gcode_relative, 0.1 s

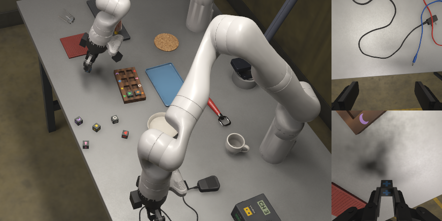R 564 -175 912, 21 -15 -97, 60 80 0, 19. L 583 475 1006, 0 0 -100, 0 100 0, 85. Camera 879 968 2173, -31 -54 -78, -93 36 12

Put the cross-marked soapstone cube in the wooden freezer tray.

T1 G91 G1 X-11.8 Y7.7 Z5.6 A-0.3 B-0.1 C3.2 S9.3
T2 G91 G1 X0.0 Y-0.1 Z0.0
